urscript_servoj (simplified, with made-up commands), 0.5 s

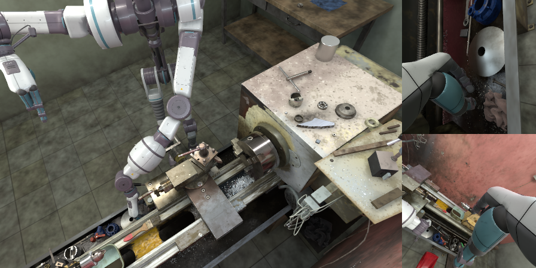R joints 19 100 21 127 -85 73 -161, 501 -398 767, 6 -14 -99, 94 34 1, 76, tips 21 -8 154, 21 123 155, 9 54 93. L joints 64 -15 -94 40 21 -67 39, 682 -222 53, 1 55 -83, -87 41 26, 13, tips 22 -41 153, 30 -75 155, 6 -74 155. Torso joints 544. Camera 1152 65 1342, -57 6 -82, 21 98 -8
right: servoj([0.3361, 1.7443, 0.3683, 2.2099, -1.4920, 1.2706, -2.8051])
right: rq_move(93)
right: set_thumb([0.021, -0.008, 0.154])
right: set_index([0.021, 0.123, 0.155])
right: set_middle([0.009, 0.054, 0.093])
left: servoj([1.1120, -0.2532, -1.6383, 0.7017, 0.3677, -1.1688, 0.6820])
left: rq_move(227)
left: set_thumb([0.022, -0.041, 0.153])
left: set_index([0.030, -0.075, 0.155])
left: set_middle([0.006, -0.074, 0.155])
set_torso([0.544])

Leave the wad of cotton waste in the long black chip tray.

right: rq_move(92)
left: servoj([1.1107, -0.3068, -1.5192, 0.6045, 0.5195, -1.3352, 0.6238])
left: rq_move(228)
left: set_index([0.030, -0.075, 0.154])
left: set_middle([0.006, -0.074, 0.154])
